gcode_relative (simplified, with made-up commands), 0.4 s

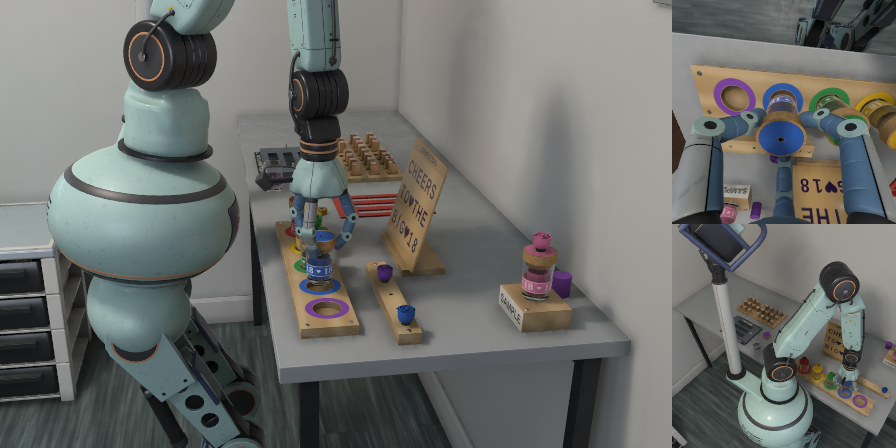R 207 -199 95, 1 0 -100, 43 91 0, 42, tips 0 -31 145, 22 15 144, -25 15 146. Base. Camera 37 -1360 594, 16 92 -37, 99 -17 1

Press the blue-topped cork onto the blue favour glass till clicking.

G91 G1 X0.2 Y0.6 Z-21.3 A0.0 B0.0 C0.0 S26.9
